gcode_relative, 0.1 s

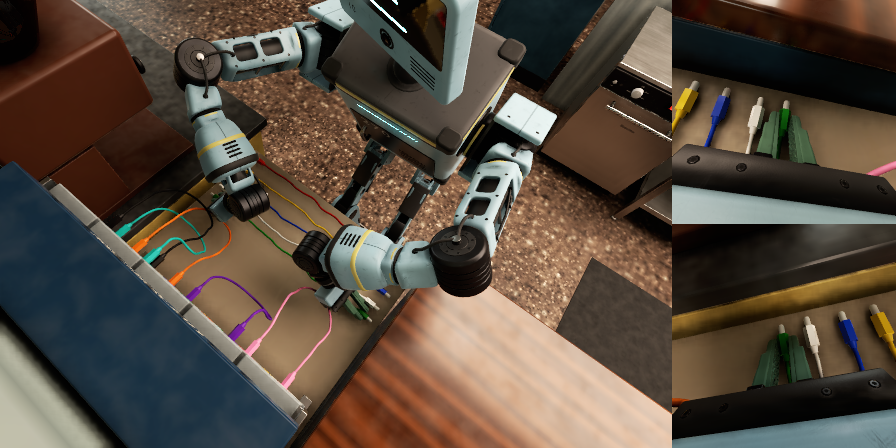R 493 -281 16, -2 -70 -72, -100 2 1, 14. L 498 200 16, 0 72 -69, 100 -2 -1, 14. Base. Camera 734 234 899, -39 -23 -89, -61 79 7

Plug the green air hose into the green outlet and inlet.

T1 G91 G1 X-1.0 Y0.3 Z3.8 A-0.2 B0.0 C0.2 S0.0
T2 G91 G1 X-0.7 Y-0.3 Z3.8 A-0.1 B-0.2 C-0.3 S0.5
